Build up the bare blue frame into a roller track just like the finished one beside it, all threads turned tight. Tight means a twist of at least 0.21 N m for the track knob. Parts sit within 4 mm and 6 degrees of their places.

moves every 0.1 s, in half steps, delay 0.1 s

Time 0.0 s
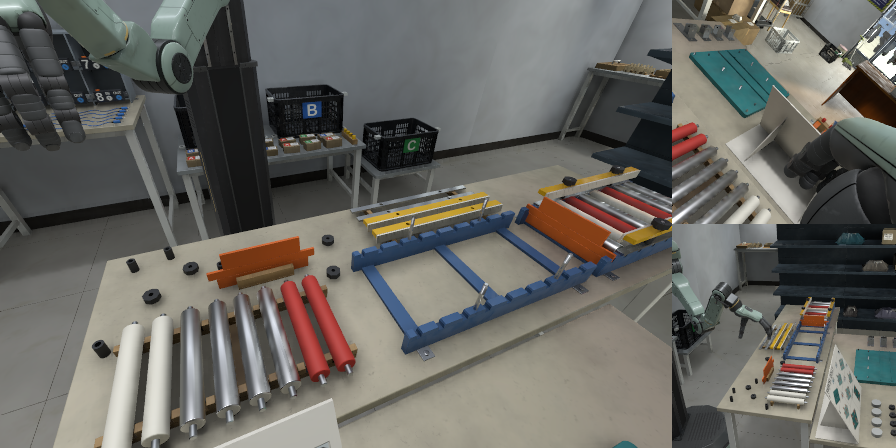C536 R418529341500600500563500422115t519487648i527625649m505626650r484626645e408530423

hold
Rm500498500
Ri497500500m500477498r500488501
Ri495500500m501448482r500451492
Ri493500499m502435455r502430465
Rm502453449r503440438
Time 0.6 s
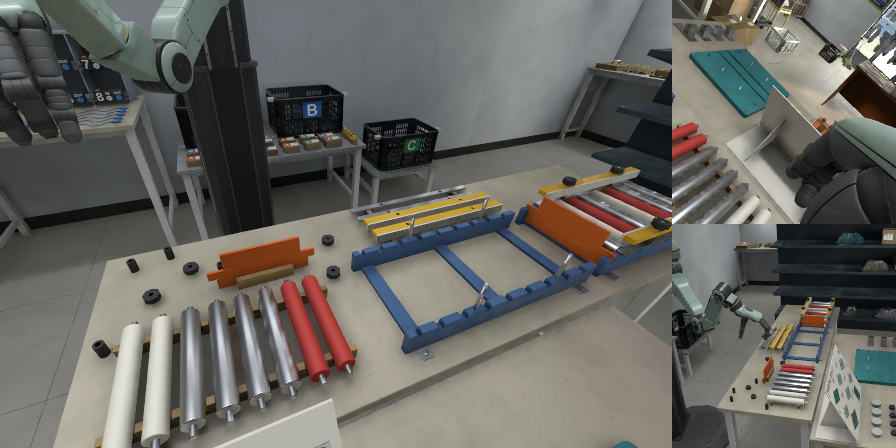C536 R418529341500600500563500422099t519487648i524624649m506586640r483593643e408530423

Rm502479464r504471444
hold
Rm500498492r500500491
Rm500500494r500500498
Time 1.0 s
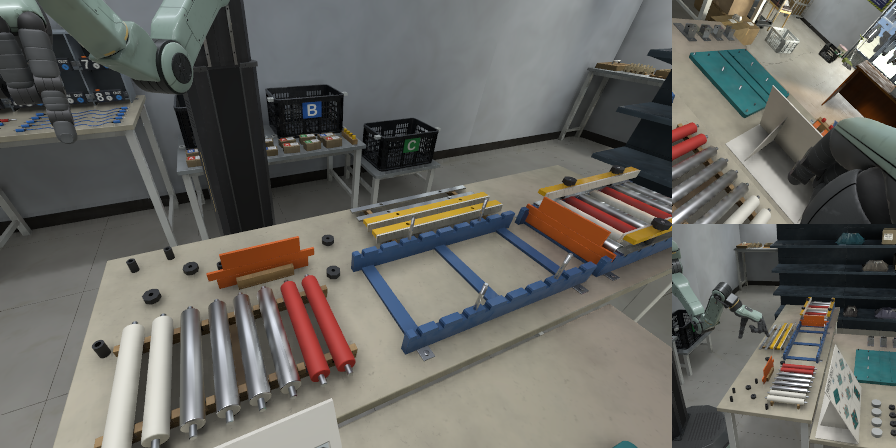C536 R418529341500600500563500422081t520487647i520621650m508552595r487548581e408530423

B500500502
B500500508
B501500517
B501500526
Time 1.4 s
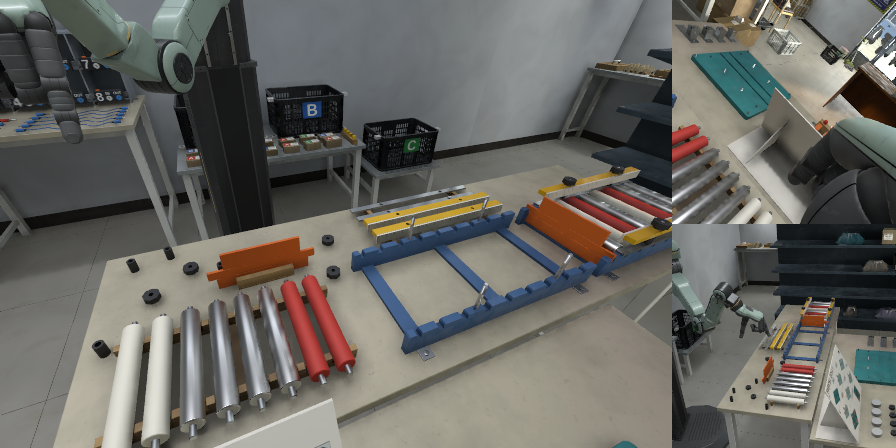C536 R420529341500600500564500423081t520487647i520621650m508553590r487548580e409530423

R504500500 B502500533
B502500540
R504500502 B502500546
B502500551
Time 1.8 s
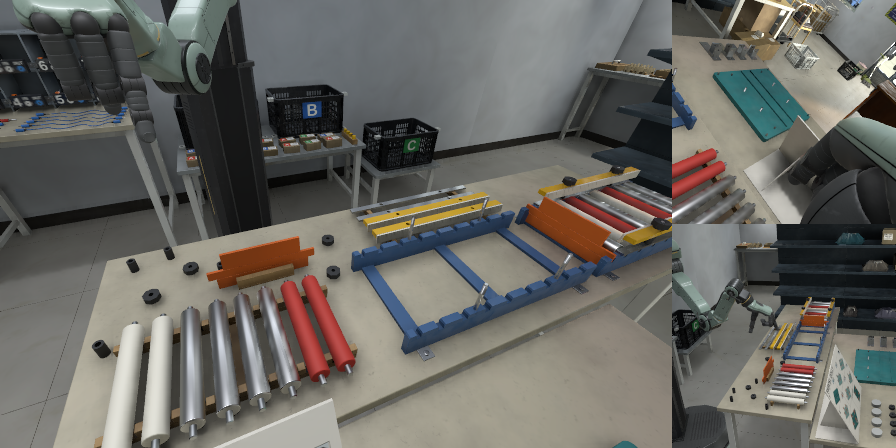C536 R441529342500600500572500431081t520487647i520621650m508553590r487548580e419530423

B503500556
B503500561
B503500564
B503500565
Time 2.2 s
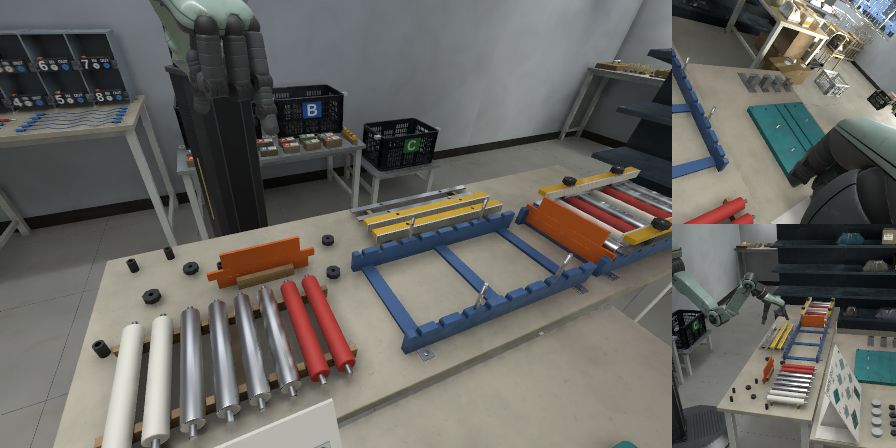C536 R472529349500600500583500444081t520487647i520621650m508553590r487548580e436530425

B503500566
B503500566
B503500565
B503500562
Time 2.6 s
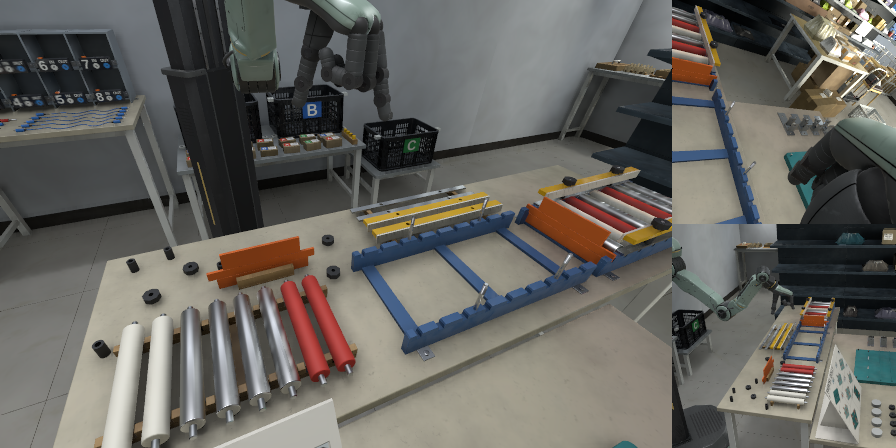C536 R506529364500600500593500462081t520487647i520621650m508553590r487548580e455530430

B503500559
B503500555
B502500550
B502500544
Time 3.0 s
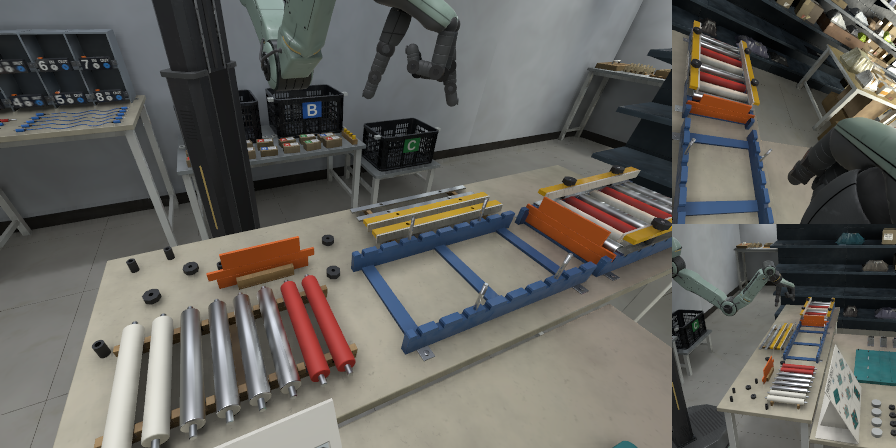C536 R533529382500600500598500479081t520487647i520621650m508553590r487548580e472530439

B502500537
B502500530
R500500498 B501500522
R498500498 B501500514
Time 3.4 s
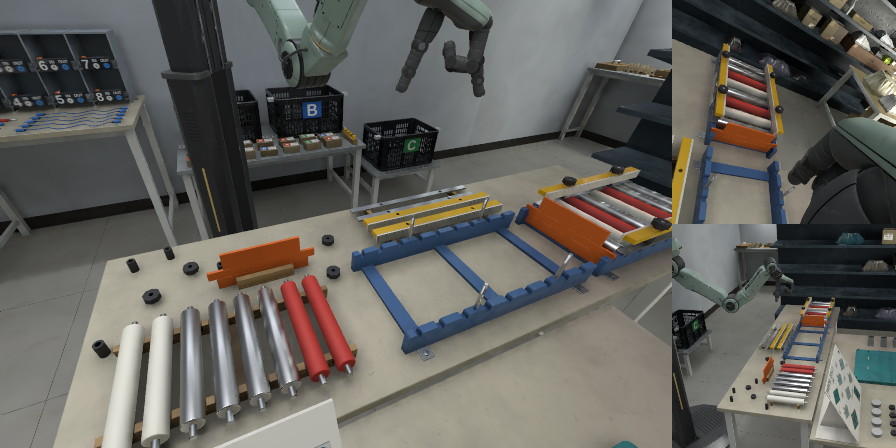C536 R548529395500600500599500490081t520487647i520621650m508553590r487548580e481530446

R496498496 B501500506
B506500501
B516500500
B529500500
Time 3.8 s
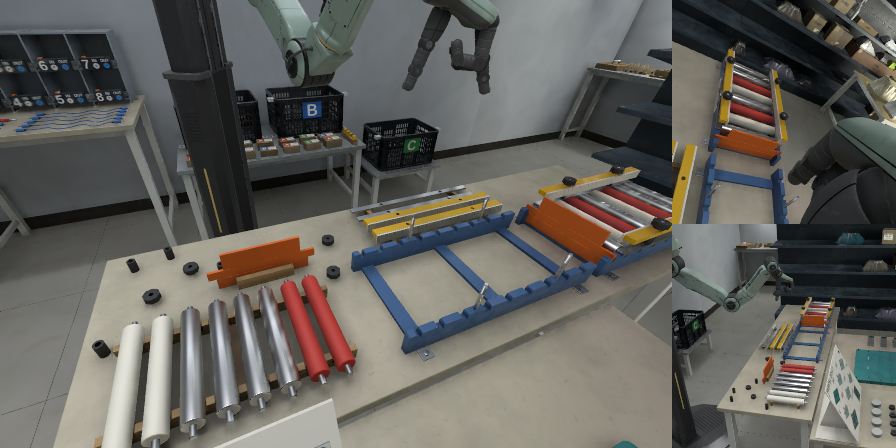C536 R550529397500600500600500492081t520487647i520621650m508553590r487548580e484529447

B539500501
B547500501
B553500502
B555500502
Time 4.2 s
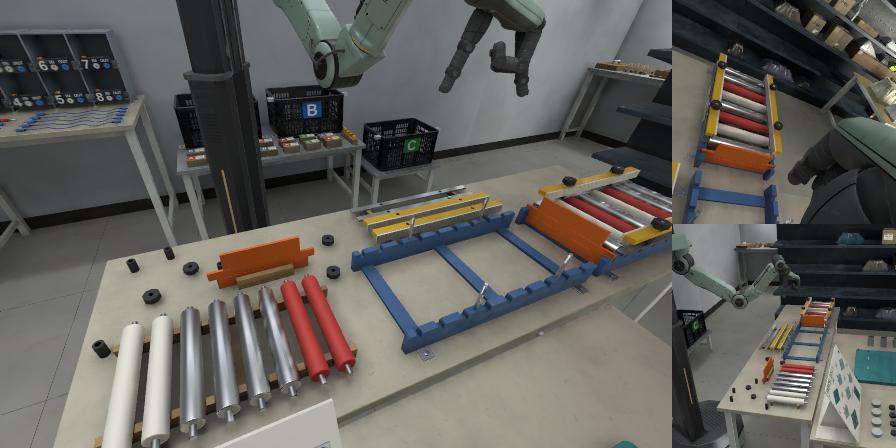C536 R570529395500600500600500492081t520487647i520621650m508553590r487548580e500530446

B552500501
B547500501
B540500501
B530500501
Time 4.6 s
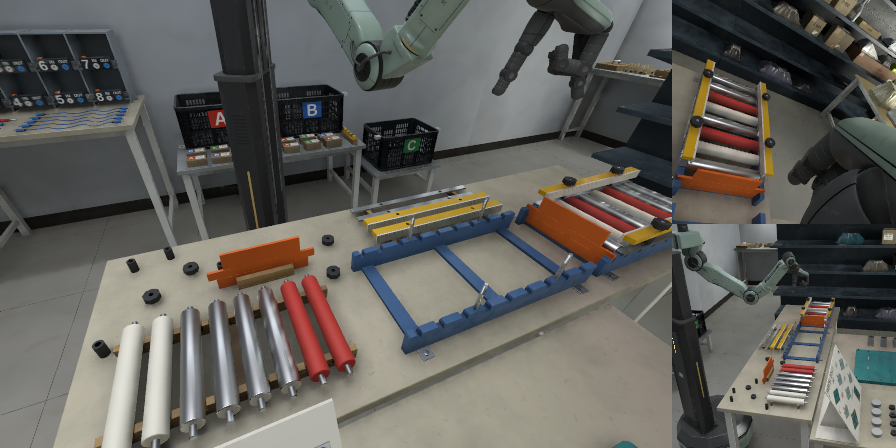C536 R592529394500600500600500492081t520487647i520621650m508553590r487548580e523529444

B518500500
hold
B501500495
B500500488
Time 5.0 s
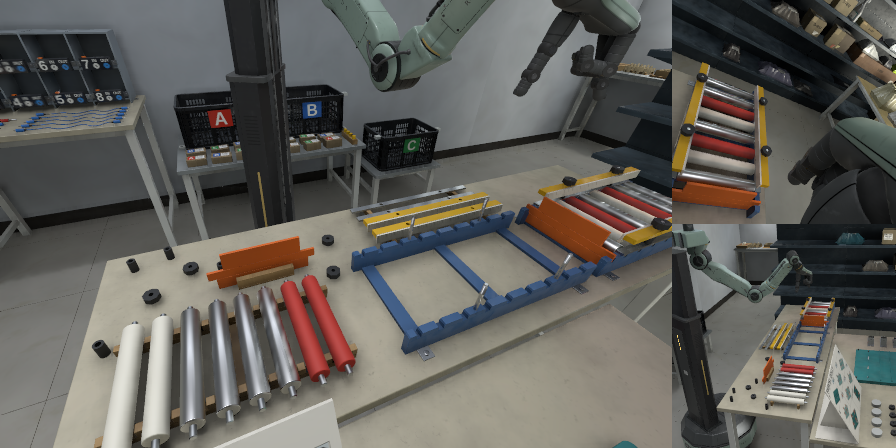C536 R599529394499600500600501492081t520487647i520621650m508553590r487548580e532529443

B502500480
B503500474
R502502498 B504500468
B505500462
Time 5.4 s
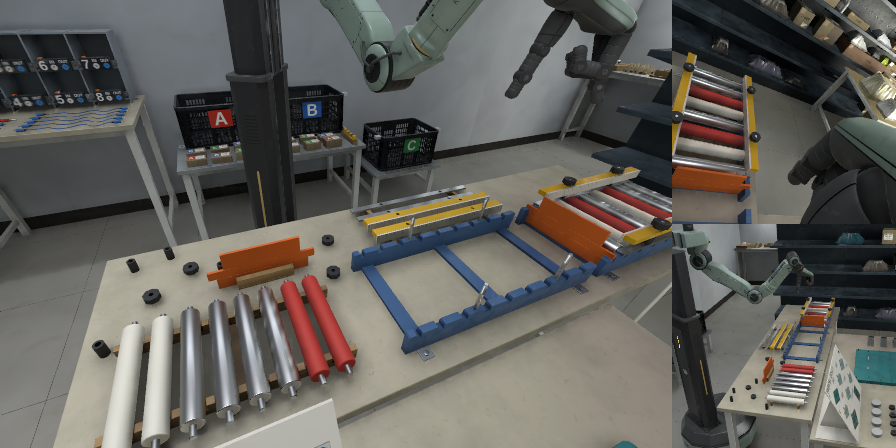C536 R592529385500600500599500486081t520487647i520621650m508553590r487548580e529529440

B505500456
B506500451
B506500446
B507500442
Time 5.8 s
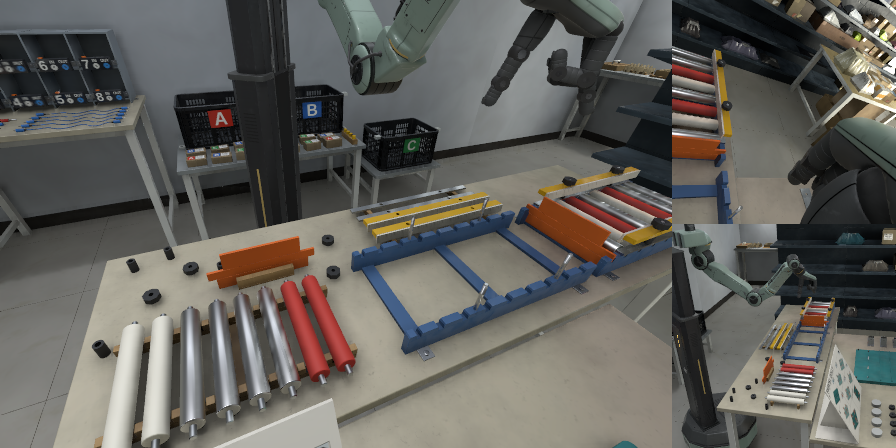C536 R575529369500600500596500472081t520487647i520621650m508553590r487548580e521529432

B507500439
R498500500 B508500437
B508500434
R498500500 B508500432
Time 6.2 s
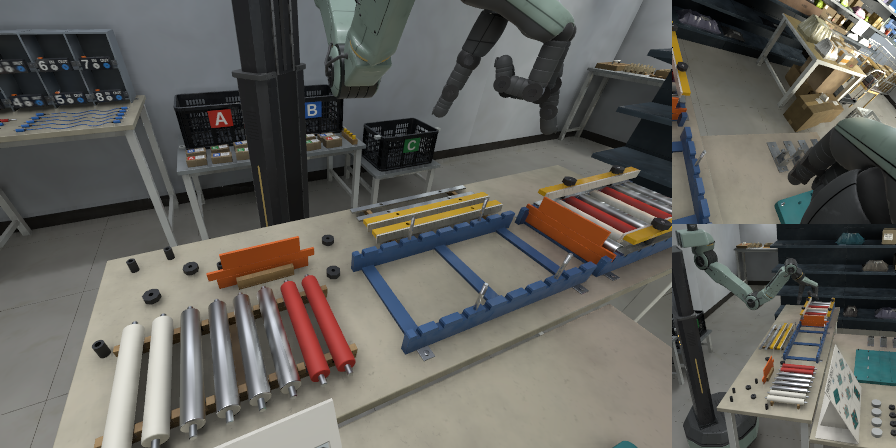C536 R549529350500600500589500455081t520487647i520621650m508553590r487548580e508529423

B508500432
B508500432
B508500433
B508500434
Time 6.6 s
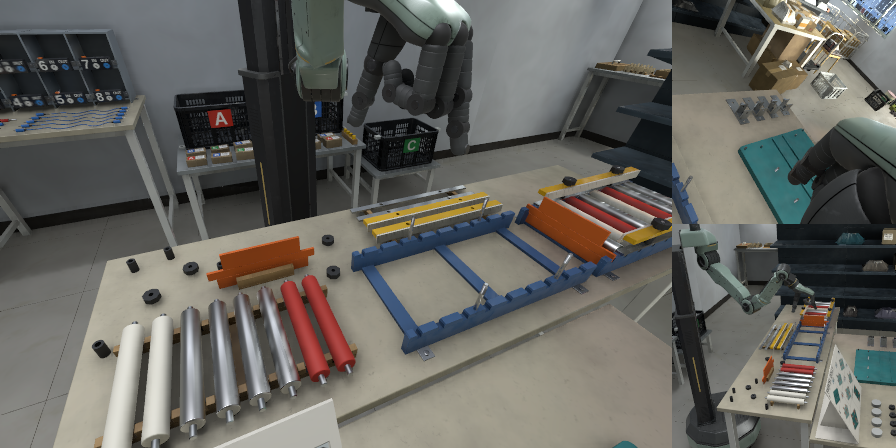C536 R517529336500600500578500437081t520487647i520621650m508553590r487548580e492529415

B508500436
B507500439
B507500444
B506500448
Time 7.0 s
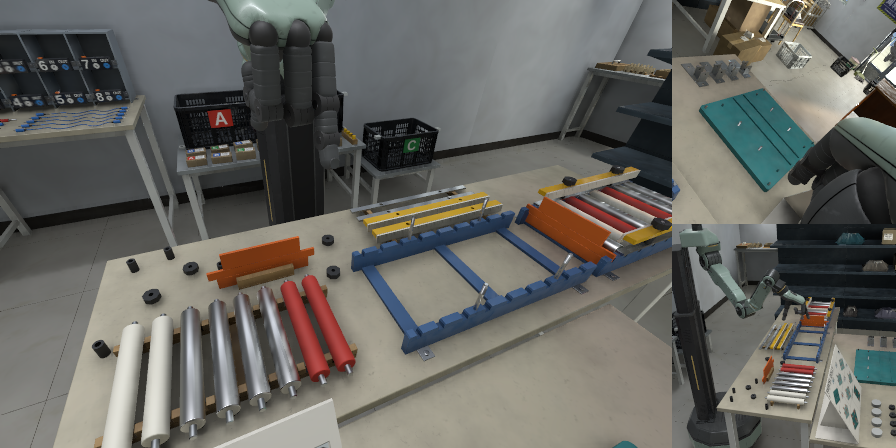C536 R485529329500600500564500423081t520487647i520621650m508553590r487548580e476529411

B506500452
R502500500 B505500458
B505500464
B504500470
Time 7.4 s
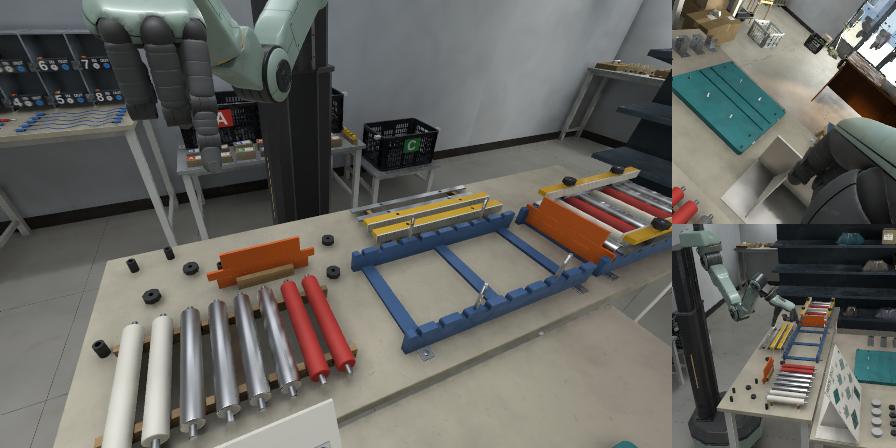C536 R462529327500600500553500415081t520487647i520621650m508553590r487548580e463529410

R502498502 B503500476
B502500483
R504500500 B501500491
R504500500
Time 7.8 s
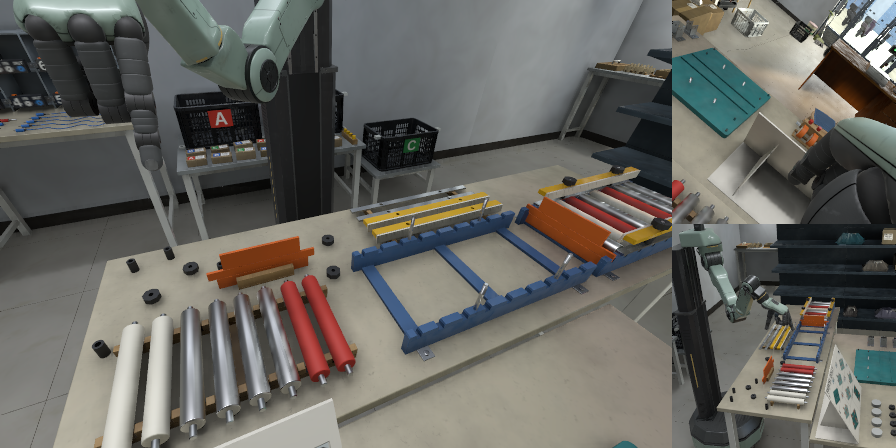C536 R450529328500600500547500412081t520487647i520621650m508553590r487548580e457529411

hold
hold
hold
hold
R514530503498508498500t500502501i500498500
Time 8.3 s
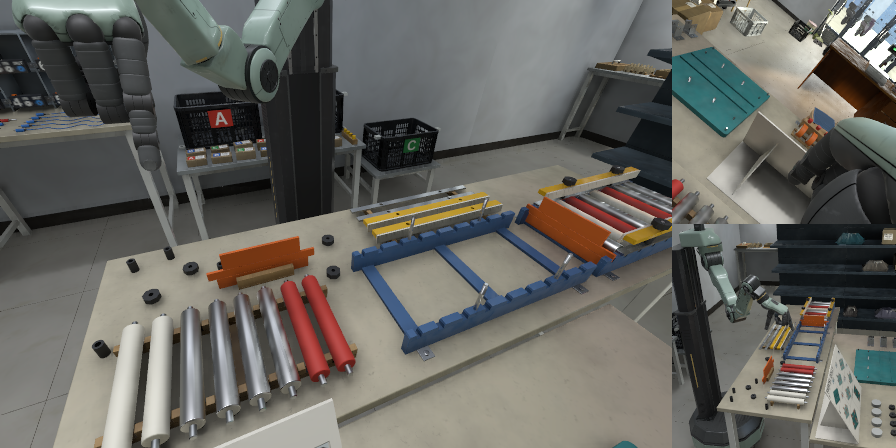C536 R451529328500600500547500412081t520487647i520621650m508553590r487548580e456530411

R531560507496518496500t500506501i500495500
R543576510493530495500t500509501i500493500
R551578511489542493500t500511501i500495499
R554582513487550491500t500509500
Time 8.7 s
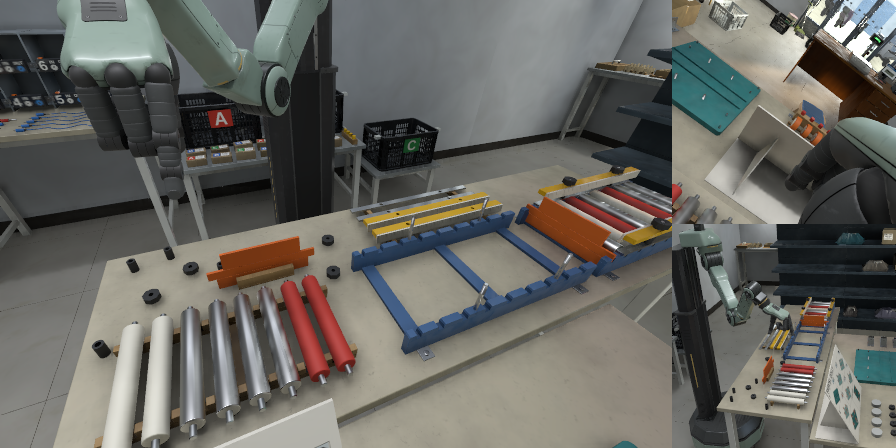C536 R456540329503600497535496406072t520491648i520613652m508553590r487548580e462540418

R556584515485554489500t500506499i500495499
R558584514485556489500t500505498i500493499
R556582515485556491500t500507500i500490500
R556578513485556493500t500509500i500490500
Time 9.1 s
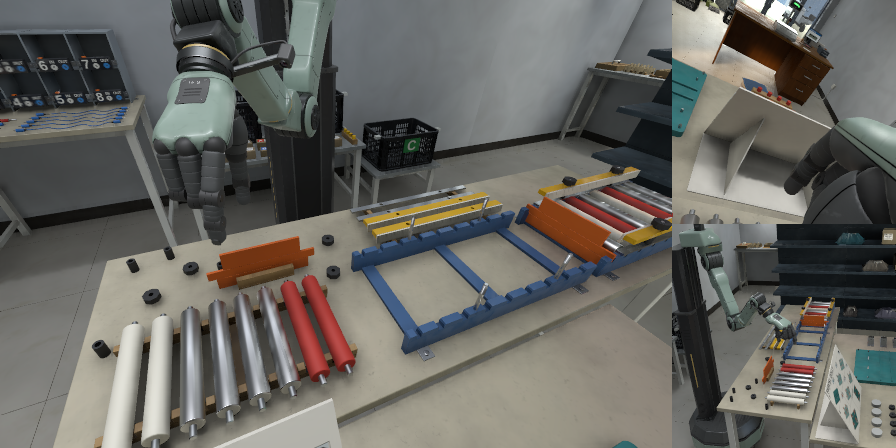C536 R469558331507599485495485401058t520502649i520606650m508553590r487548580e477558437

R554574513485552493500t500510500i500489500
R551570511485546493500t500511500i500489500
R547566509487542495500t500511500i500489500
R545564508489542495500t500511500i500495500
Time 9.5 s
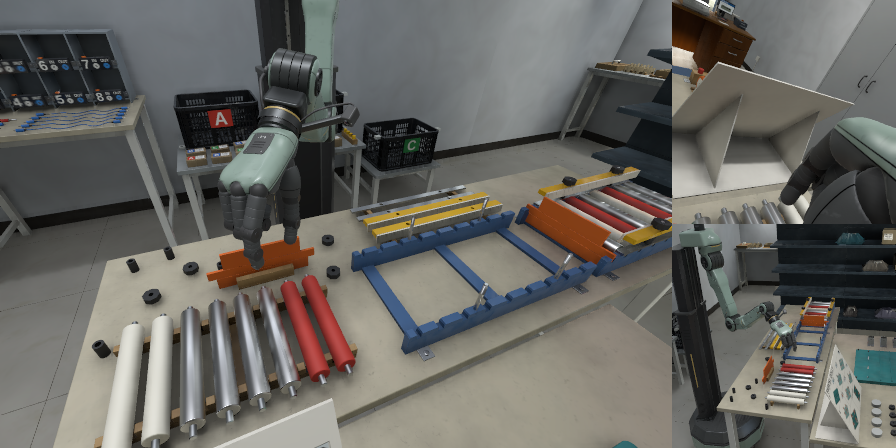C536 R480574333504596472456476413040t520514649i520593650m508553590r487548580e488566454

R543562508487542495500t500510500i500495500
R543562510487542495500t500499500
R543562510487542495500t500509498i501485497m500500498r500500498
R541566508487542495500t500501500i500498500m501500500r500500499
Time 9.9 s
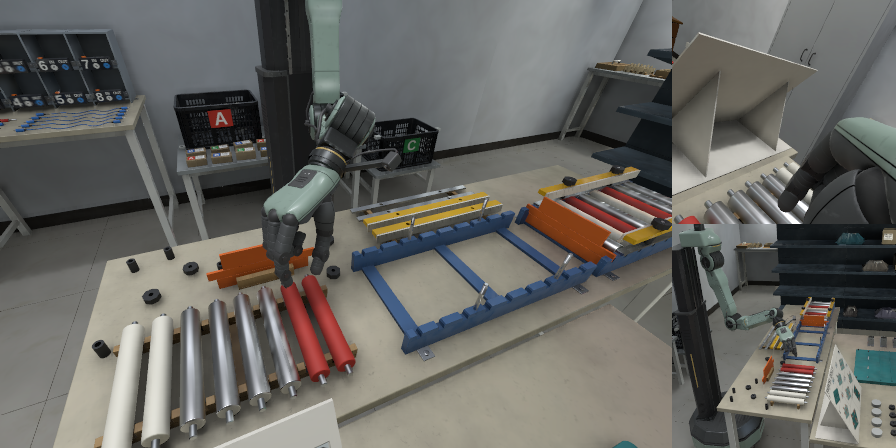C536 R489588335497593463431472434025t520525649i520586650m508552590r487548580e494568461

R541572506489540495500t500504500i499501500m500500501
R535568505492532497500t500504500i500499500m500500501
R520556504494520499500t501516497i502485496m500500497r500501497
R506536501t500501500i500502500m499500500r500500501
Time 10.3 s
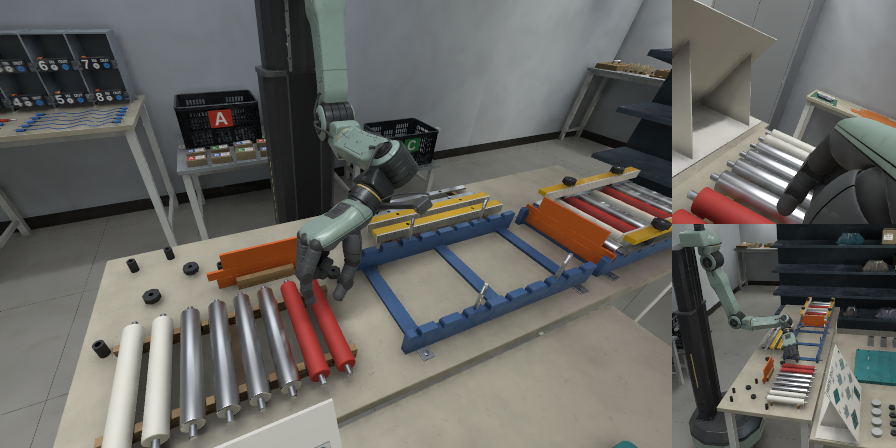C536 R498603336488590458414469459020t520528648i520582650m508552590r487548579e499567458

R500516502500502498500m500500501
Rt499492502
Ri499504501
hold
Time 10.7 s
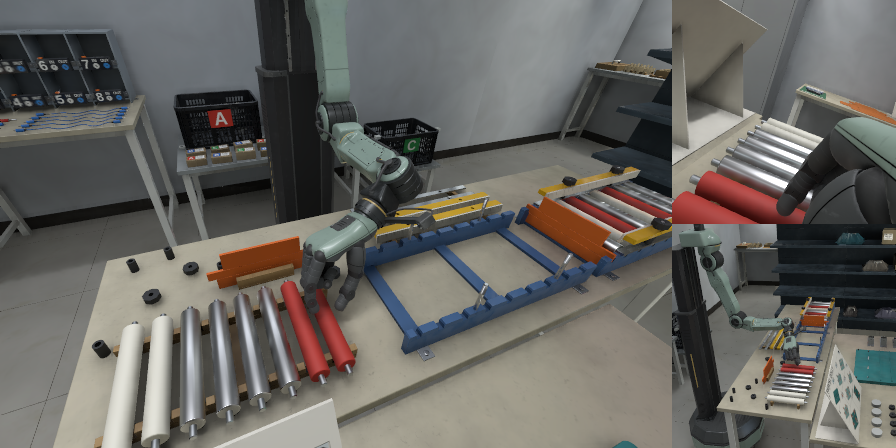C536 R498607337487589457413469463018t520530648i520582650m508552590r487548580e500566457

R500502498
R498508498502500502500
R498516498
R500524498500502500500
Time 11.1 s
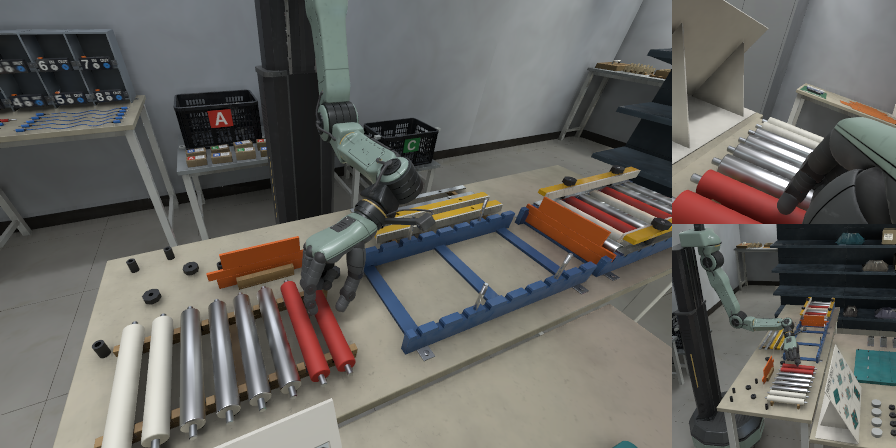C536 R498608336487590457413469462020t519529649i520584650m508552590r487548580e500566456

R500522500
R502518500
R500512500
R500504500
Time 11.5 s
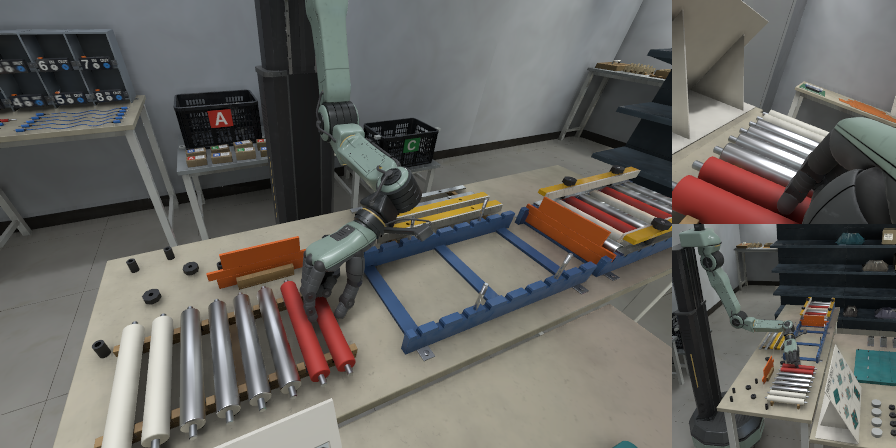C536 R498613336486589458412469463020t519529649i520584650m508552590r487548580e500566456

hold
hold
Rt500504500i500498500
Rt500507500i500495500
hold
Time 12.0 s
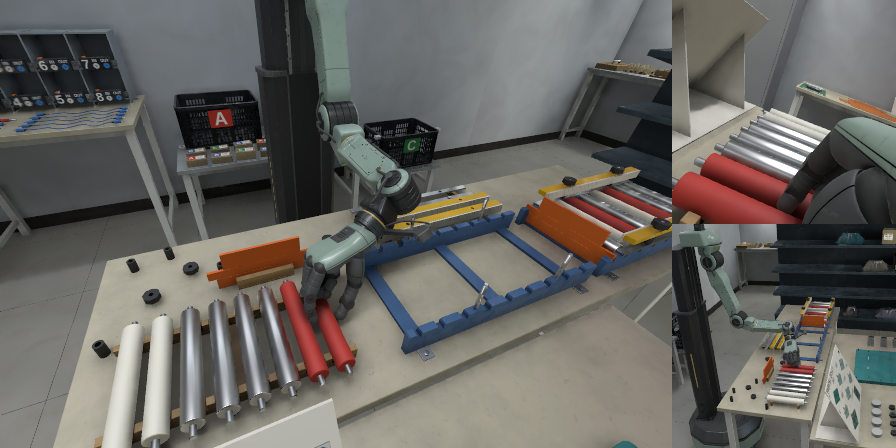C536 R498613336486589458412469463020t519529649i520583650m508552590r487548580e500566456

Rt500506500i500494500
Rt501506498i501493498m500500499r500500499
Rt502517495i503482495m500500497r500500497
Rt503528490i505473490m500499496r500500496
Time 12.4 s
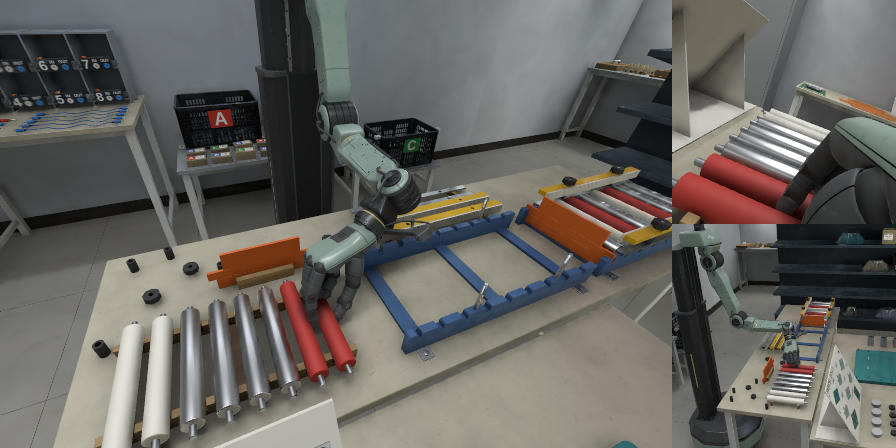C536 R498613336486589458412469463014t519534649i520580651m508552590r487548580e500566456

Rt503530489i505472489m500500496
Rt503531489i505471489m500500496r500500496
R500492500t503530489m500500496
R500484500m500500496r500500497
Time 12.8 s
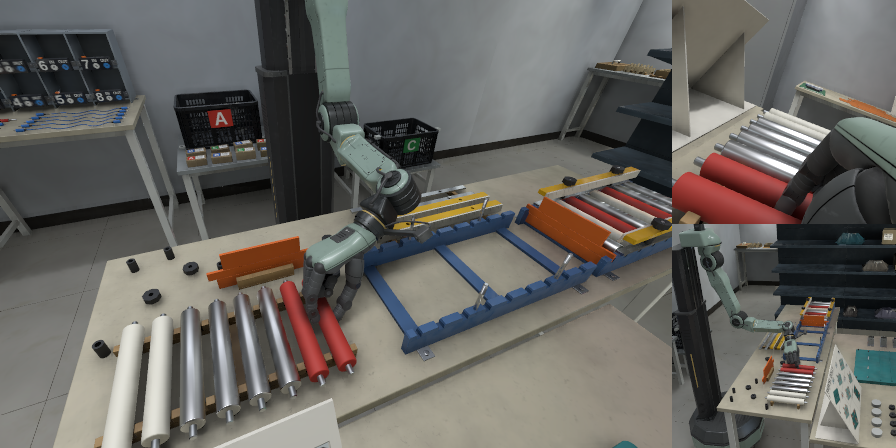C536 R498614336486590458412469463011t520535648i521579650m508552585r487548575e500566456

R502476500m500500496r500501497
R504466502
R513454507m500500496r500501497
R529446513502498498500
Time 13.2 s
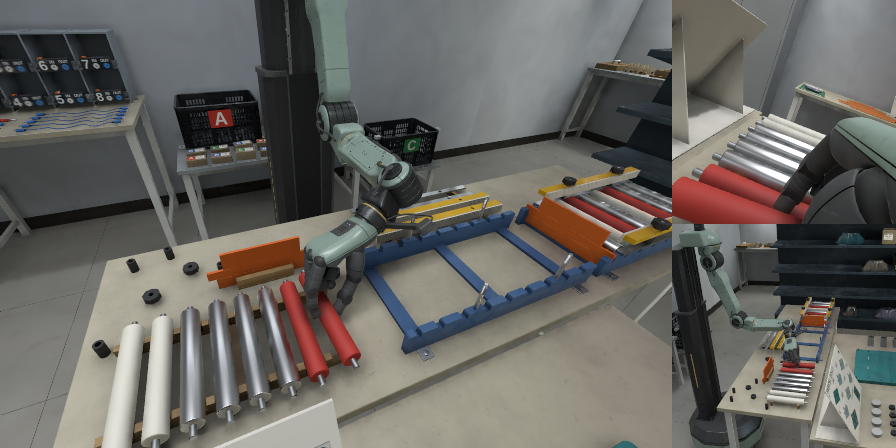C536 R498609336486590458412469463011t519535648i523579650m508552580r487549571e500566456

R556446523501498494500t505530489m500501497r500501497
R582448534501500492500
R598454541501500492500
R607458544503498490500t506530489m500501499r499502499
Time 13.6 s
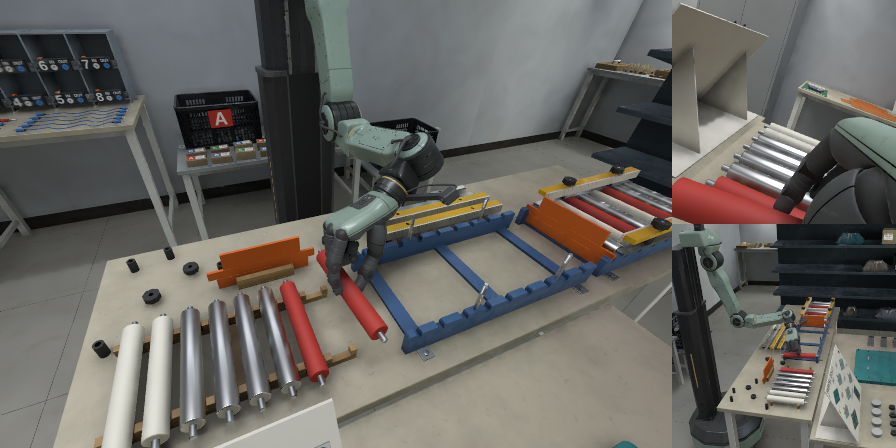C536 R510597341490590458412473462012t518535648i523579650m508553576r487550568e503566457

R611460545503498490500
R611464547501498488500
R611472547501500488500
R611478549503500490500
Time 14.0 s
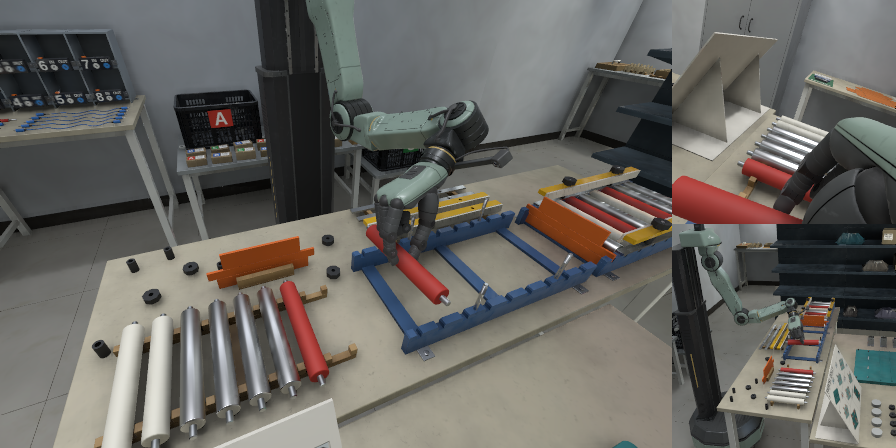C536 R534589351498591459410480461012t519535648i523579650m508554575r486552567e511565458

R614488551505498489500
R616500551507498487500
R614514551507500489500
R610522551507500491500
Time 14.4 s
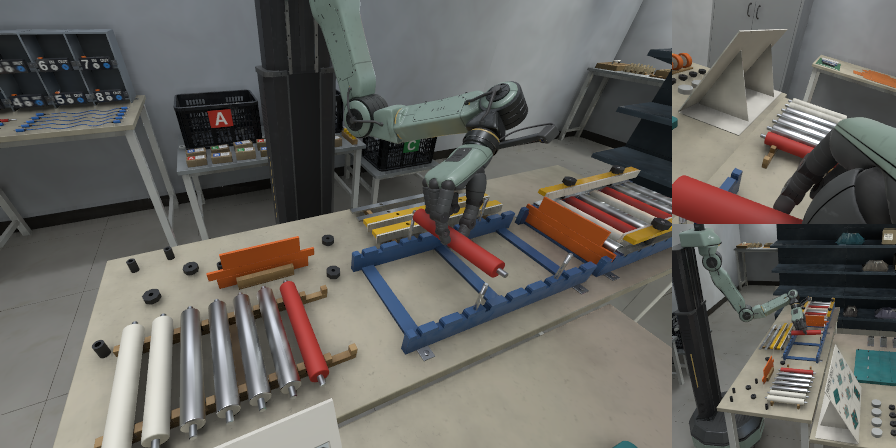C536 R559586362505592461409488460012t519535648i523579650m508554575r486552567e521561457

R610530553509500489500t507530489
R606536552509500489500
R593542547509500491500
R578546538507500491500
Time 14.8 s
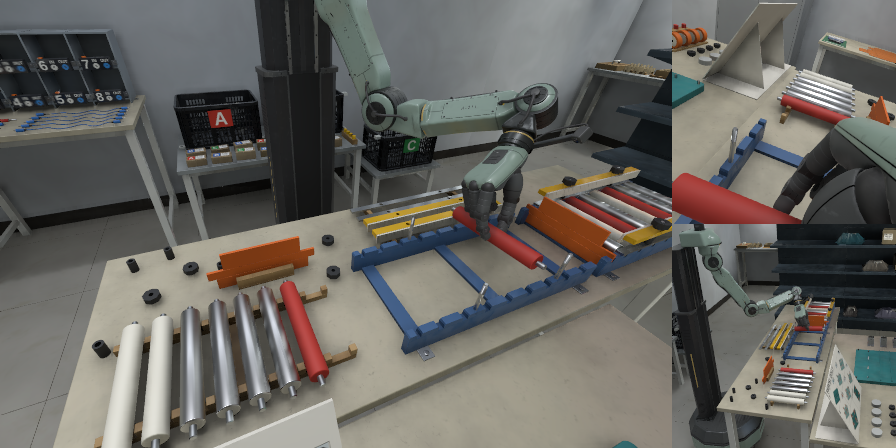C536 R583593374511593465408496460012t521535649i523579650m508554575r486552567e533556457

R553542525505500493500
R528536515
R509520505
hold
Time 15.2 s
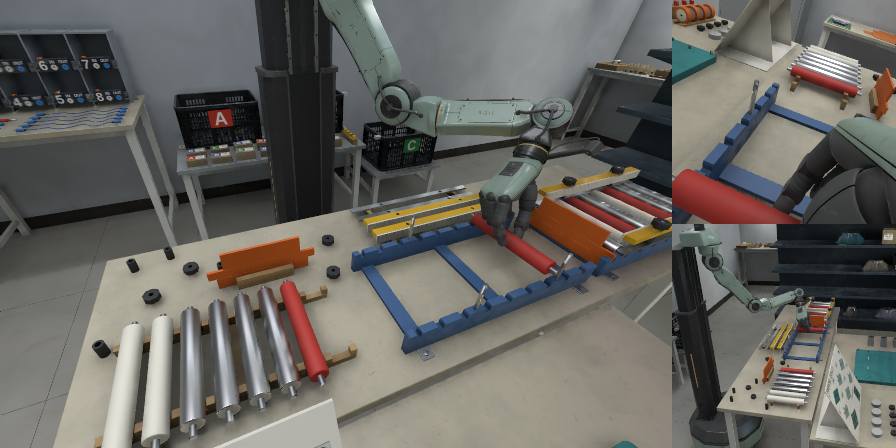C536 R596602381514594469408501461012t522535649i523579650m508554575r486552567e540553457

R500498500
hold
R500500500
R498508502504500500500
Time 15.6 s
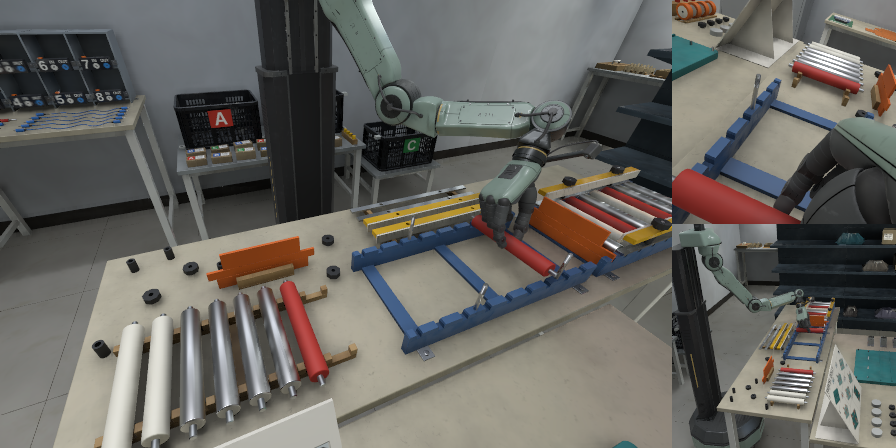C536 R596603381515594469408501460012t522535649i523579650m508554575r486552567e540553457

R496518502508502501500
R498520502
R500520500
R498520502
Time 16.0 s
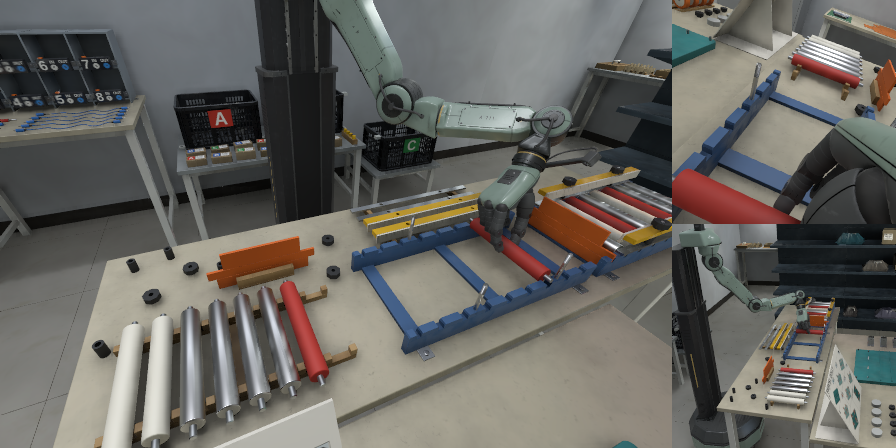C536 R596607381514595472408502461012t522535649i523579650m508554575r486552567e540552456

R498514500
R500508500
hold
hold
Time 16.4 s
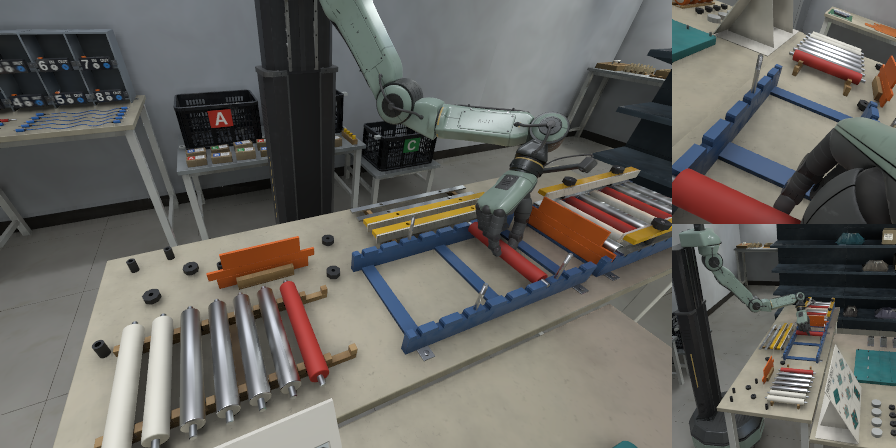C536 R596609381514595472408502461012t522535649i523579650m508554575r486552567e540552456

Rt503523493i502478493
Rt501508498i500492498
Rt500499500i500501500
hold
Rt500499500
R500502500i500500499
Rt500498500i500502500
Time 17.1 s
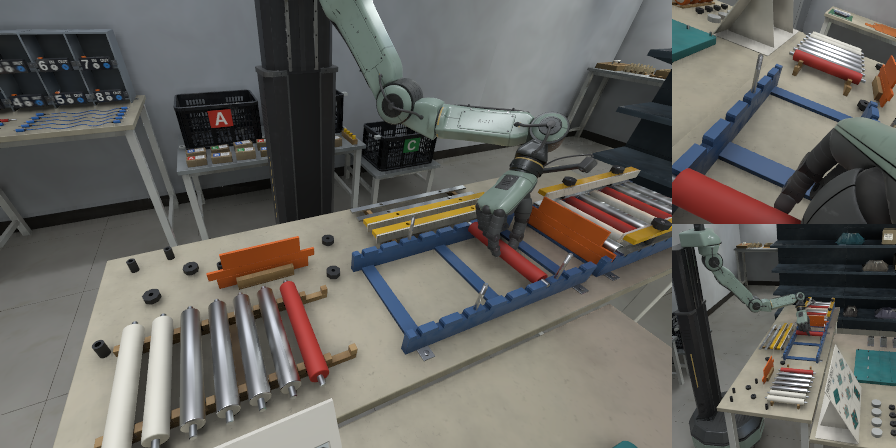C536 R596610381514595472408502461016t522533649i523581650m508554575r486552567e540552456

Rt500498500
R500498500i500502500
R500488500t500498500i499500500m500499503r500499502
R500476500t499499500m500498508r500497507
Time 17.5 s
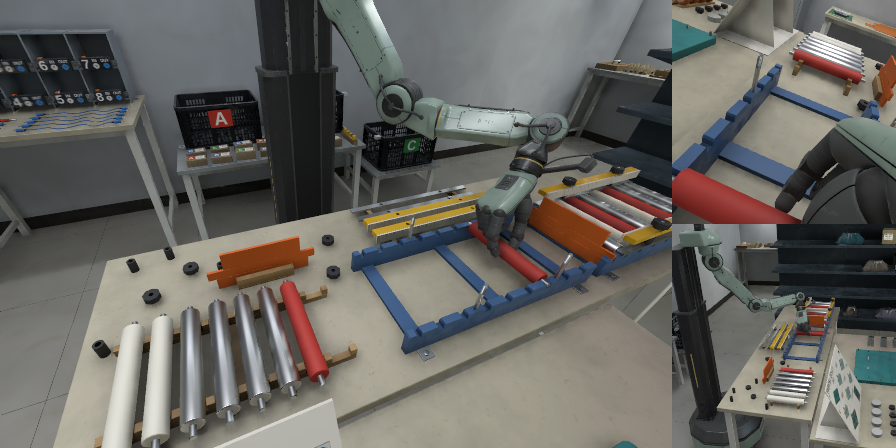C536 R596609381514595472408502461019t522531649i522583650m508554575r486552567e540552456

R498464500t498499500i498499500m500498509r501497508
R496460498m500499509r501498508
R475468488498500502500m500500506r500499506
R449478475499500506500m500500503
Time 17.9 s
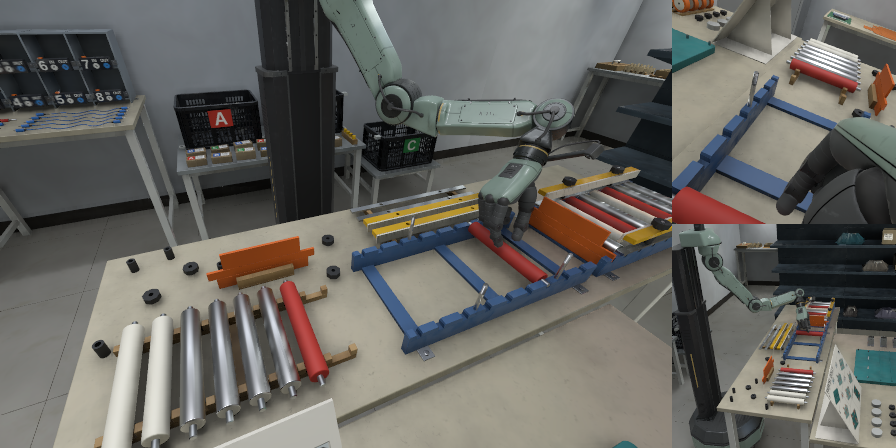C536 R595602381514595472408502461018t520530649i521582650m508552586r487549576e540552457

R420488462497500508500m499501502r500500502
R397496454495500509500
R386502449495500509500m500501502
R388502449495500509500
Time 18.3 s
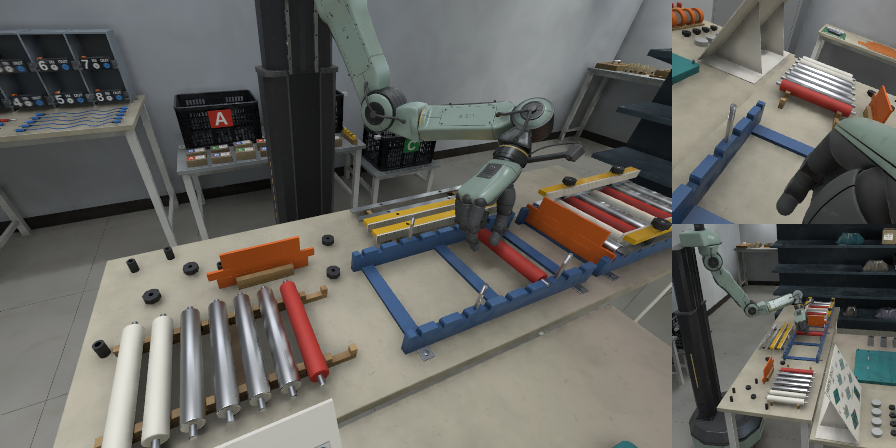C536 R576600372509595470408496461019t520530649i520582650m508552589r487548579e531557456

R388502449493500511500m500500501
R388504449493500511500
R388504449493500509500
R386502449493500509500
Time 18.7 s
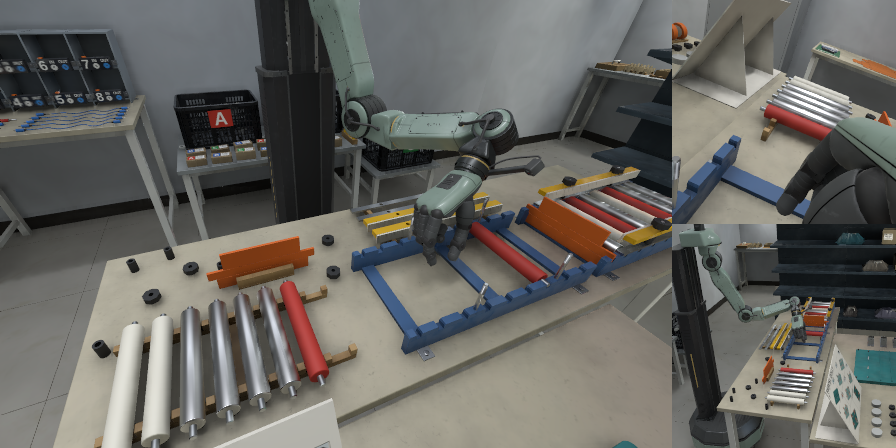C536 R551600360503594467409489461019t520530649i520582650m508552590r487548579e518562457

R386504449493500511500
R389506451493500511500
R388506449493500509500
R388506449495500509500
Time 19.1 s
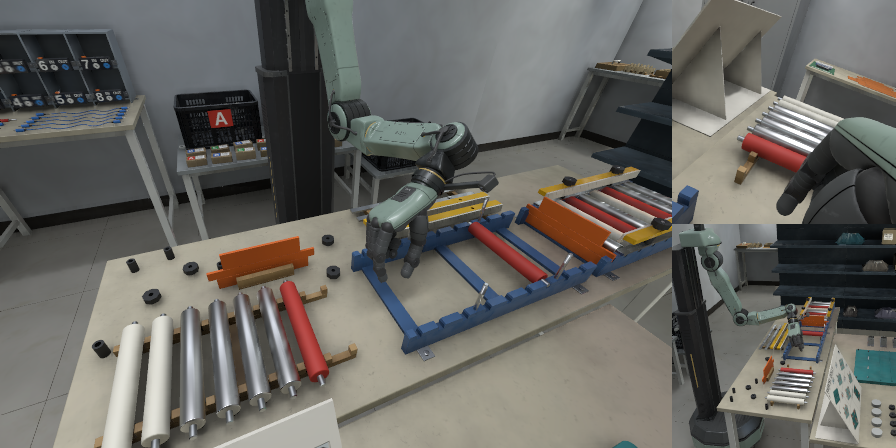C536 R526601349497593463410481461019t520530649i520582650m508552590r487548579e508565458

R388510449495500511500
R390512449493500511500
R399514454493500509500
R412516460493500509500
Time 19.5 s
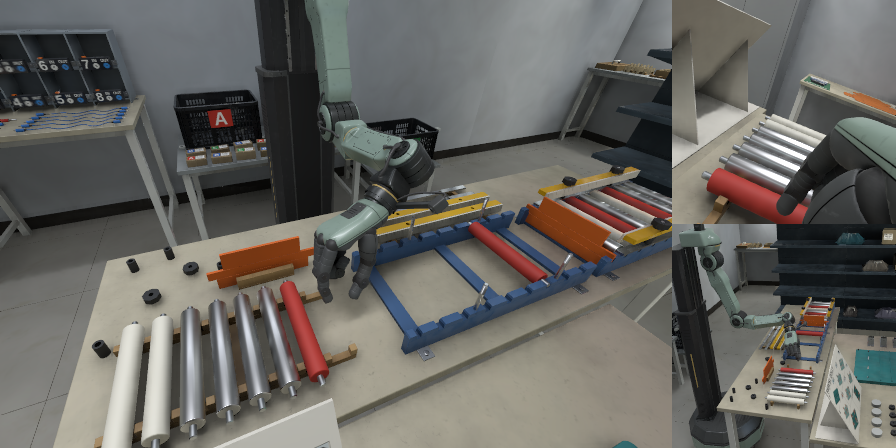C536 R501603338491591460412474461019t520530649i520582650m508552590r487548579e501566457

R435518470495500507500
R460518480496500504500
R483510490
hold
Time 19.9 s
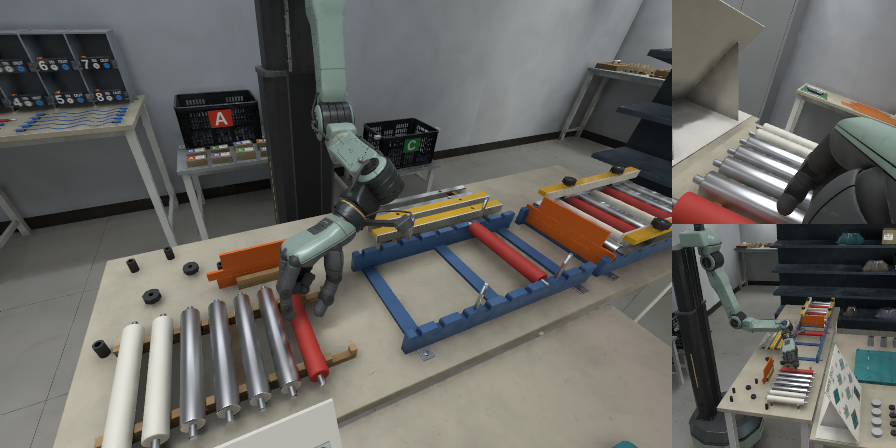C536 R488607332487590458413470462019t520530649i520582650m508552590r487548579e498566455

hold
hold
R498510500
R496520498500502500500
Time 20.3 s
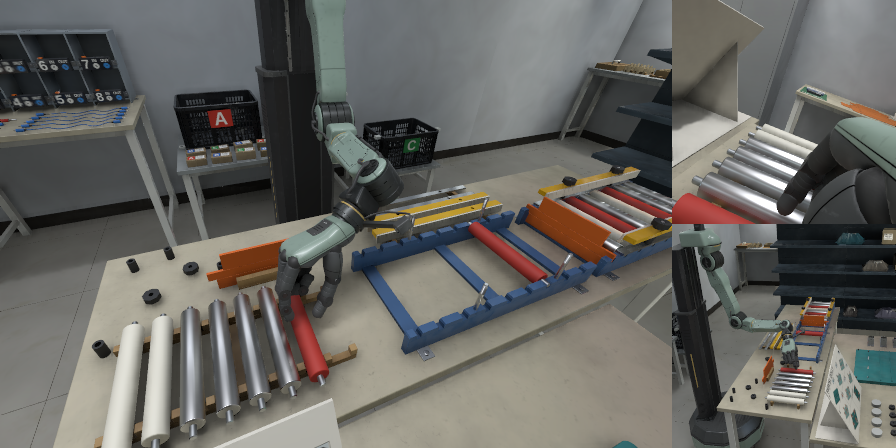C536 R488607332487589457413469462019t520530649i520582650m508552590r487548579e498566455

R496526498
R500524500
R500522502
R500514500
